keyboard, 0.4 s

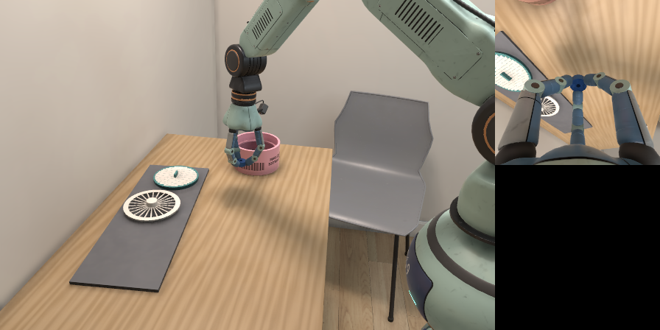R -14 486 957, -5 100 -5, 41 -3 -91, 20, tips 0 -17 145, 17 10 146, -15 9 145. Base. Camera 598, 0 46 89, 100 -1 0

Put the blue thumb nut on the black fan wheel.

> d6 f2 w7 x15
